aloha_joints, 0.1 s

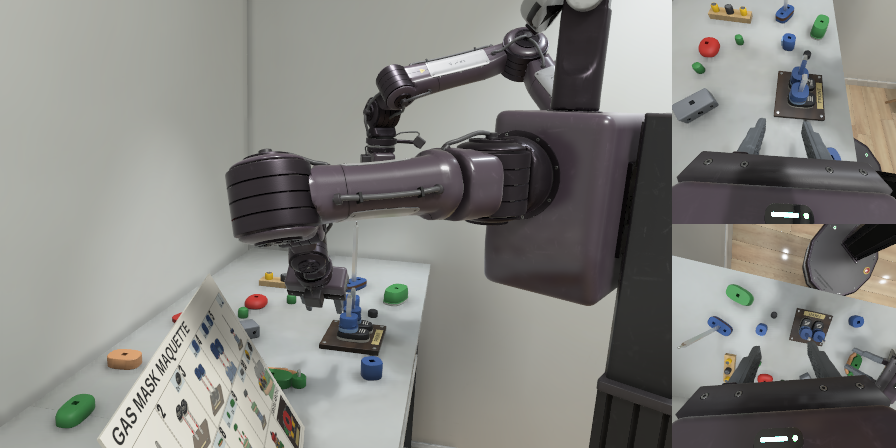R joints 137 17 -130 93 -65 43 112, 512 -110 295, -1 0 -100, -73 68 0, 66. L joints 88 71 -110 124 -31 -3 -105, 453 130 124, 33 -58 -74, -86 -50 1, 51. Torso joints 714. Base. Camera -264 904 536, 65 -73 -22, -74 -67 3
[1.544, 1.247, -1.914, 2.159, -0.542, -0.046, -1.827, 0.46, 2.383, 0.299, -2.275, 1.619, -1.133, 0.750, 1.954, 0.60, 0.714, 0.000, 0.000, 0.000]

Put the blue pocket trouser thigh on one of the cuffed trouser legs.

[1.568, 1.313, -1.909, 2.167, -0.575, 0.004, -1.855, 0.46, 2.227, 0.316, -2.253, 1.546, -1.133, 0.629, 1.624, 0.60, 0.714, 0.000, 0.000, 0.000]
